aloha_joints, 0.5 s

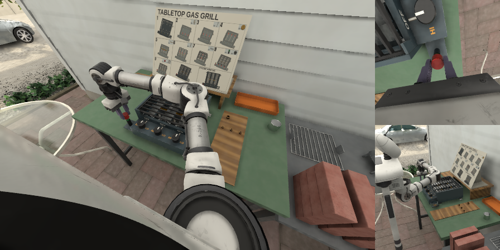R joints -20 95 -86 82 -86 95 -166, 527 512 962, 0 0 -100, -100 4 0, 28. Torso joints 638. Base. Head 24 50. Camera 240 31 1425, 59 26 -77, 41 -91 0
[-0.344, 1.656, -1.494, 1.425, -1.499, 1.658, -2.892, 0.26, 0.638, 0.000, 0.000, 0.000, 0.417, 0.873]

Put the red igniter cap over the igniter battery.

[-0.340, 1.625, -1.522, 1.432, -1.525, 1.626, -2.892, 0.00, 0.637, 0.000, 0.000, 0.000, 0.416, 0.873]
